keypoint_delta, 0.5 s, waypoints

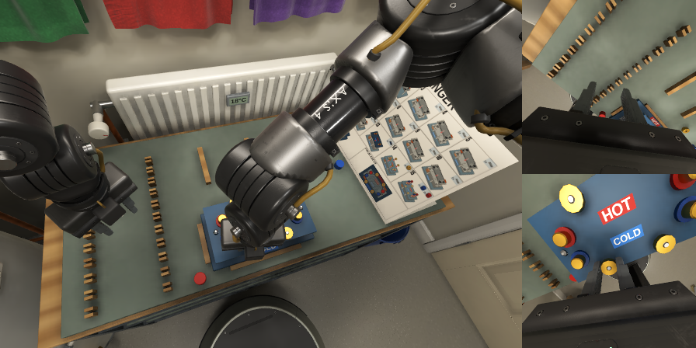R 35 536 120, 0 100 0, 99 0 11, 25. L -218 484 152, 0 100 0, 59 0 81, 46. Base. Camera 638, 10 87 48, 99 -12 0

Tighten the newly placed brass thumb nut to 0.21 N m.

R499500500532500519471500481 L500500500 B500500500
